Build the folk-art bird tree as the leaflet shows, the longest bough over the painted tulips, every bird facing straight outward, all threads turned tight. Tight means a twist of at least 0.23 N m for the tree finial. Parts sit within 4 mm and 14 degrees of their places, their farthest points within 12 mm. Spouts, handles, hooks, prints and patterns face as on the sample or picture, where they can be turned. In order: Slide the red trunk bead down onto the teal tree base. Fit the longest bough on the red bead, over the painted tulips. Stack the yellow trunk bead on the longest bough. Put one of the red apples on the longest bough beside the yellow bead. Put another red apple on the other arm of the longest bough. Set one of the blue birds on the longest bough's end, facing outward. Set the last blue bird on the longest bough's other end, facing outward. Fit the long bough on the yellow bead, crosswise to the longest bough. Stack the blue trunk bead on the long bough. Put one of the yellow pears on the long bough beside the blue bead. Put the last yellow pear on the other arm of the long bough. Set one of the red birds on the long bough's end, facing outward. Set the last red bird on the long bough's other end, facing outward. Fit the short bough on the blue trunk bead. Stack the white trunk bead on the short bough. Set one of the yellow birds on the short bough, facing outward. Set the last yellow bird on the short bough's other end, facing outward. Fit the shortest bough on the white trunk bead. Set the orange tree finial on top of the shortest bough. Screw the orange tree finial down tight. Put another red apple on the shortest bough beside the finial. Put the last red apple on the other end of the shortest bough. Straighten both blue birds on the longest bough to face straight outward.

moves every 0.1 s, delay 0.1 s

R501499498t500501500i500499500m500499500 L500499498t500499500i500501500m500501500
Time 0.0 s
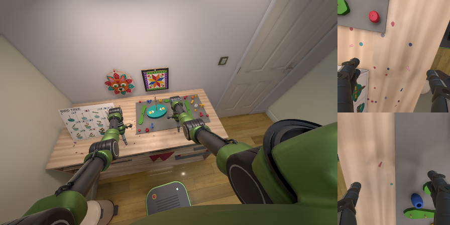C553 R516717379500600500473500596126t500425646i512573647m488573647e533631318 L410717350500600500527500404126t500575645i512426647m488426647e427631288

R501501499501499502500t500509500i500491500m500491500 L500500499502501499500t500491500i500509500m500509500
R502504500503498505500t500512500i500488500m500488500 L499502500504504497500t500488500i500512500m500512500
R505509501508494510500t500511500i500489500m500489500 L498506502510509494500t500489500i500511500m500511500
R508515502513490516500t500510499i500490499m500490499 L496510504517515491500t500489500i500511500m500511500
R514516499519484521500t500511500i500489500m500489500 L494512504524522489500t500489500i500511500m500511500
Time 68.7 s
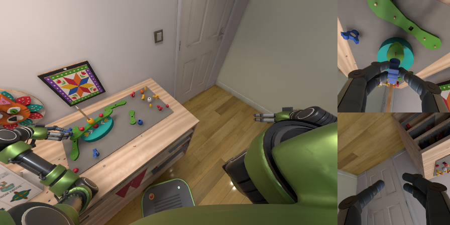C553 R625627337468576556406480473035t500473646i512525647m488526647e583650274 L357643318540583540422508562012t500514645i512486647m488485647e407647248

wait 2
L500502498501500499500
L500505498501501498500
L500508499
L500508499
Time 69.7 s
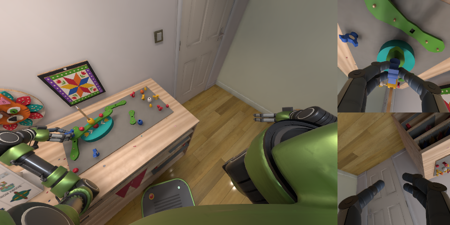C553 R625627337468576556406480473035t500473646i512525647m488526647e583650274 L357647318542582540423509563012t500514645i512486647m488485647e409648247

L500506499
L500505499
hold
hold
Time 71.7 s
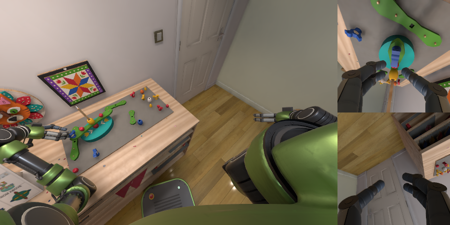C553 R625627337468576556406480473035t500473646i512525647m488526647e583650274 L357639318541582540422509563030t500524645i512477647m488477647e405646249

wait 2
L500499499
R500500499 L500498499
Re497498498 L500496499e500496500
L500493499e501494500
Re492494496 L500491499e501491500
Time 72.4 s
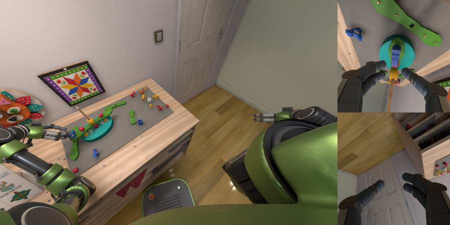C553 R625627337468576556406480473035t500473646i512525647m488526647e583650274 L357639318542582540423509563030t500524645i512477647m488477647e405645249

Re491493495 L500489499e501489500
Re490491494 L500487499e501487500
Re488490493 L500484499e500484500
Re487488492 L500482499e500482500
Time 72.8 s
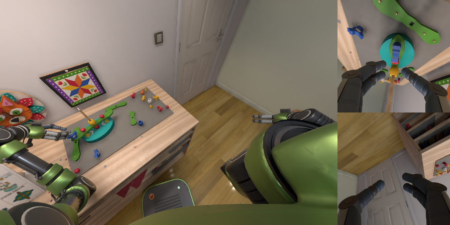C553 R625632337467576556406480473035t500473646i512525647m488526647e580652272 L357639318541582540422509563030t500524645i512477647m488477647e405646249

Re486486492 L500480499e500480500
R500501499e484484491 L500478499e500479500
Re484483491 L500476499e500477500
Re483481490 L500475499e500475500
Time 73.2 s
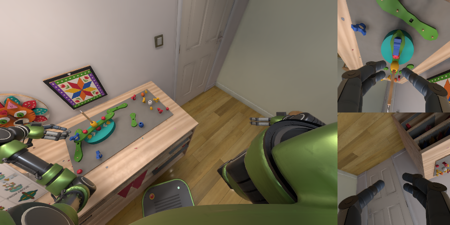C553 R625638337467576556406480473035t500473646i512525647m488526647e575653269 L357639318542582540423509563030t500524645i512477647m488477647e405645249

Re483479490 L501473499e501474500
Re482478490 L501472499e501473500
Re483477490 L501471499e500472500
Re483477490 L500470499e500472501
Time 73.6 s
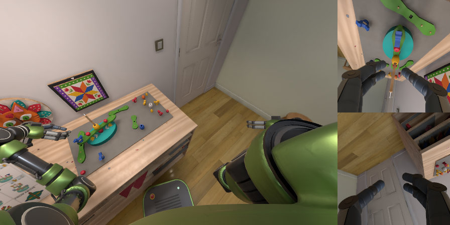C553 R625647337467576556406480473035t500473646i512525647m488526647e570654266 L358639318541582540422509563030t500524645i512477647m488477647e405645249

Re484476491 L500469499e499472501
Re485476491 L500469499e499471501
Re486475492 L500469499e499471501
Re486475492 L500469499e499471501
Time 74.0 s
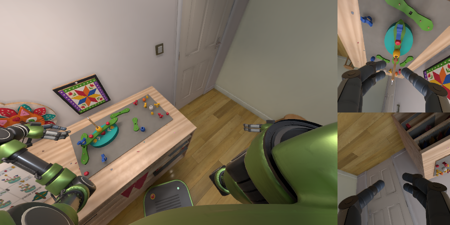C553 R625657337467576556406480473035t500473646i512525647m488526647e565656263 L358638318542582540422509563030t500524645i512477647m488477647e405646250

Re487474492 L500469499e499471501
Re487474493 L500470499e500472500
Re488474493 L500470499e500472500
Re489474494 L501471499e500472500
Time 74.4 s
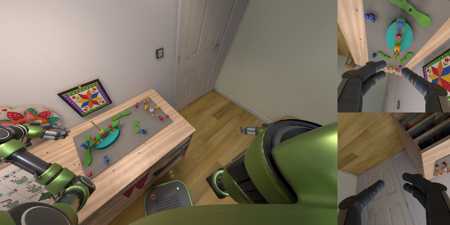C553 R625665337467576556406480473035t500473646i512525647m488526647e561656261 L357637318542582540422509563030t500524645i512477647m488477647e404644250

Re490474494 L501472499e500473500
Re491474495 L501473499e501473500
Re491474495 L500474498e501473499
Re492473495 L500475498e502474499
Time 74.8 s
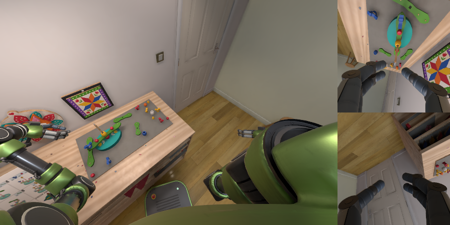C553 R625674337467576556406480473035t500473646i512525647m488526647e558656259 L358637318542582540423509563030t500524645i512477647m488477647e404644250

Re493473496 L500477498e503474498
R500499498e494475496 L501479499e503476499
Re495479497 L501481499e502480499
Re496483498 L501483499e501483500
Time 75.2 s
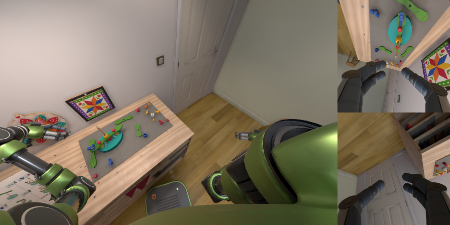C553 R625683337467576556406480473035t500473646i512525647m488526647e555658258 L358639318542582540423509563030t500524645i512477647m488477647e405646249

R501499499e497486499 L500485499e500486500
Re498488499 L500487499e500488500
L500490499e500491500
L501492499e500493500
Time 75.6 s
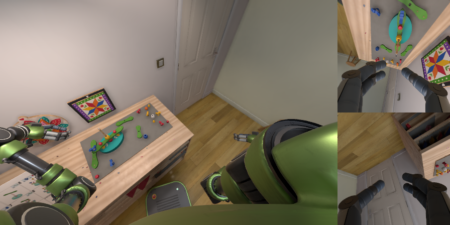C553 R625687337467576556406480473035t500473646i512525647m488526647e555657257 L357639318542582540423509563030t500524645i512477647m488477647e405646249

hold
hold
hold
hold
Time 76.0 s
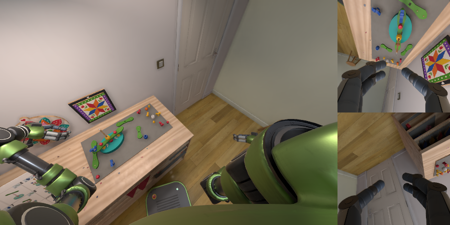C553 R625688337468576556406480473035t500473646i512525647m488526647e554658257 L358639318542582540423509563030t500524645i512477647m488477647e405646249

L503505497
L506514495499499500500
L513531491495496499500
L520547488491492497500
L527562484483486495500
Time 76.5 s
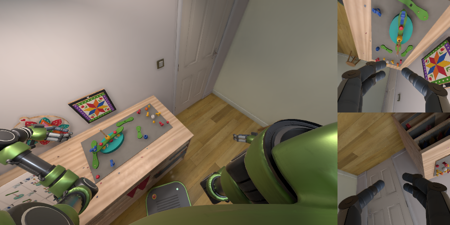C553 R625688337468576556406480473035t500473646i512525647m488526647e555658257 L360645316541582539421511561030t500524645i512477647m488477647e411649246

L531571482475479493500
L532574482468473493500
L532575483464469493500
L531574483462466495500
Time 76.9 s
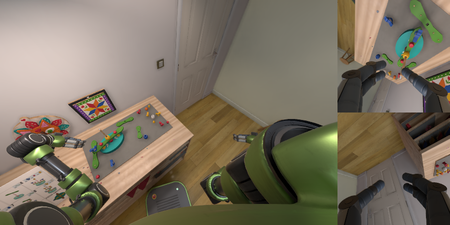C553 R625688337468576556406480473035t500473646i512525647m488526647e554658257 L369668311541588525412531535030t500524645i512477647m488477647e423654243

L530573483462465497500
L531574482462466500500
L531576482464468502500
L531576481469472504500
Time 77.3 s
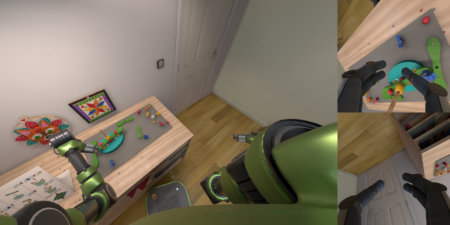C553 R625688337468576556406480473035t500473646i512525647m488526647e554658257 L379693305540592502410539484030t500524645i512477647m488477647e429655244

L529574482476478504500
L523562485484485504500
L516548489491492502500
L509530493
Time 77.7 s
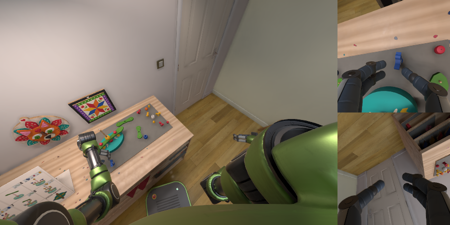C553 R625688337468576556406480473035t500473646i512525647m488526647e554658257 L389718299537592486416527452030t500524645i512477647m488477647e431655245

L504517496
L501508498
hold
hold
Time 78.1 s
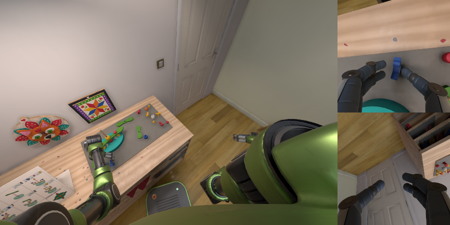C553 R625688337468576556406480473035t500473646i512525647m488526647e554658257 L390722299538591485417526451030t500524645i512477647m488477647e431655245

L500499500
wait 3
L500504499
L501510499500499500500
L501517499
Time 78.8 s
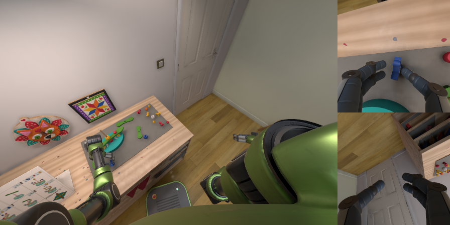C553 R625688337468576556406480473035t500473646i512525647m488526647e554658257 L390723299538591485417526451030t500524645i512477647m488477647e431655245

L500520499
L500519499
L500515499t500496500i500504500m500505500
L500509499t500495500i500505500m500506500
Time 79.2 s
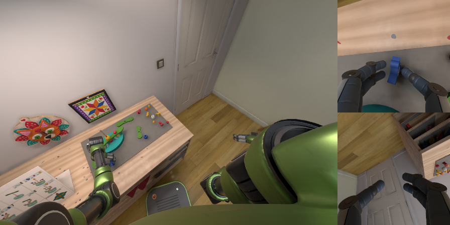C553 R625688337468576556406480473035t500473646i512525647m488526647e554658257 L390730299538591485417526450029t500523645i512478647m488477647e430654246

Lt500495500i500505500m500506500
Lt500495500i500505500m500506500
L500500499t500495500i500505500m500506500
Lt500495500i500505500m500506500
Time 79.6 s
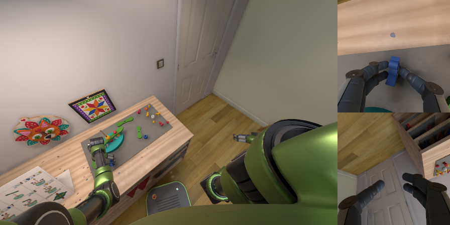C553 R625688337468576556406480473035t500473646i512525647m488526647e554658257 L390731299538591485417526450016t500517646i512484647m488485647e430654246

Lt500495500i500505500m500506499
Lt500498499i500502499m500503499
Lt500495498i500504498m500505498
Lt500494497
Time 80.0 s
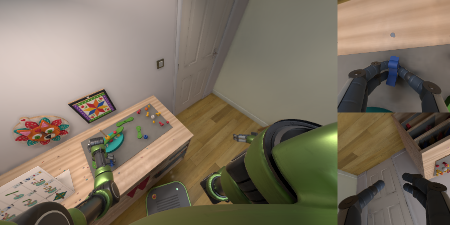C553 R625688337468576556406480473035t500473646i512525647m488526647e554658257 L390731299538591485417526450014t500516646i512485647m488486647e430654246

Lt500493498i500505499m500506498
hold
hold
hold
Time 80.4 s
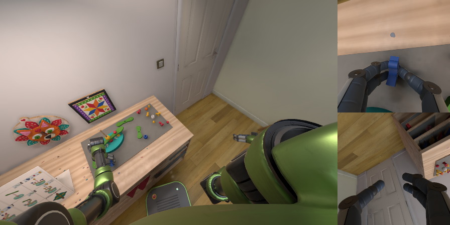C553 R625688337468576556406480473035t500473646i512525647m488526647e554658257 L390731299538591485417526450013t500516646i512485647m488487647e430654246

hold
hold
hold
L500501499
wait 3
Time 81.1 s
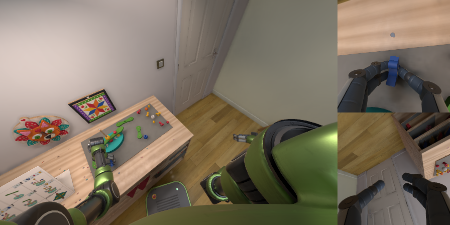C553 R625688337468576556406480473035t500473646i512525647m488526647e554658257 L390731299538591485417526450013t500515646i512485647m488487647e430654246

L500498499
L500494499
L500484499
L500474503501499501500
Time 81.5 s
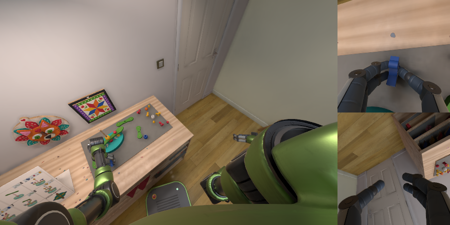C553 R625688337468576556406480473035t500473646i512525647m488526647e554658257 L390729299538591485417526450013t500516646i512486647m488487647e431655246

L502465518504492505500
L504461534507483510500
L505466544512472514500
L505474545517464515500
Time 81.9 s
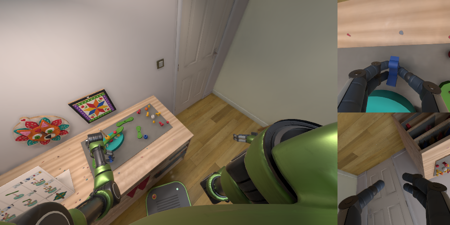C553 R625688337468576556406480473035t500473646i512525647m488526647e554658257 L391717310528596500426522437013t500516646i512486647m488487647e432655247

L505483541520458514500
L505486537522455510500
L504488535522453505500
L504488535521452501500
